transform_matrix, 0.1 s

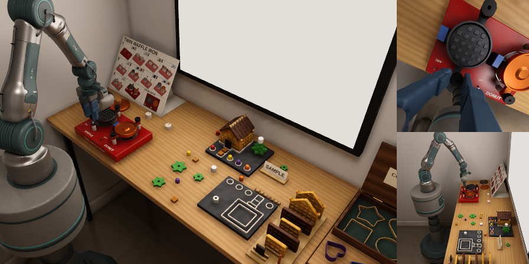R 396 199 123, -1 0 -100, 25 -97 0, 25. Base. Camera -185 -1105 1139, 53 56 -63, 73 -68 0
matrix: 0.969 0.246 -0.008 0.396 0.246 -0.969 -0.004 0.199 -0.009 0.002 -1.000 0.123; gripper: 0.025
base: 0.000 0.000 0.000

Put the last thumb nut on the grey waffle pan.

matrix: 0.966 0.260 -0.009 0.394 0.260 -0.966 -0.003 0.199 -0.010 0.001 -1.000 0.120; gripper: 0.011
